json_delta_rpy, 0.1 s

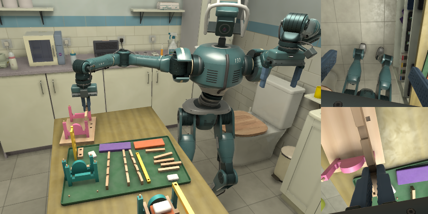R 184 -689 170, 0 0 -100, -11 99 0, 9. L 476 62 406, 0 0 -100, 0 -100 0, 110. Base. Camera 1202 -458 691, -88 11 -45, 11 99 4

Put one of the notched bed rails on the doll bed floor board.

{"right": {"position": {"x": -14.0, "y": -8.3, "z": -8.0}, "rotation": {"roll": 0.0, "pitch": 0.0, "yaw": -0.1}, "grip": 0.00}}
